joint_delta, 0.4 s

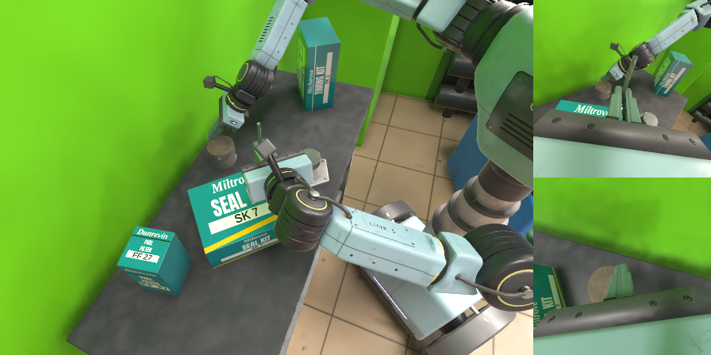R joints -56 119 20 98 -132 32 89, 520 -507 73, 59 -24 -77, -39 -92 -2, 0. L joints 63 -16 -39 49 -87 66 -62, 493 -246 243, -16 -95 -26, -99 17 0, 4. Torso joints 229. Camera 658 139 700, -24 -55 -80, -87 48 -7

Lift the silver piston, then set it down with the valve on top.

R572492447536569501414538 L500501500504500500502496
